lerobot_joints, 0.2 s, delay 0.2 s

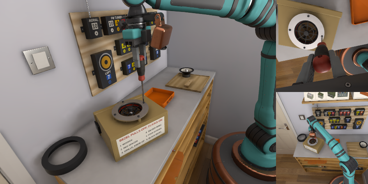R joints -31 7 72 0 101 -140, 617 340 1145, 0 0 -100, -15 -99 0, 30. Camera 377 824 1301, 43 -78 -46, -90 -43 -10
{"j1.pos": -31.5, "j2.pos": 7.1, "j3.pos": 72.1, "j4.pos": -0.2, "j5.pos": 100.5, "j6.pos": -139.9, "grip.pos": 27}

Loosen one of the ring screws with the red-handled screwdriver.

{"j1.pos": -31.5, "j2.pos": 7.2, "j3.pos": 71.9, "j4.pos": -0.1, "j5.pos": 100.5, "j6.pos": -79.6, "grip.pos": 19}
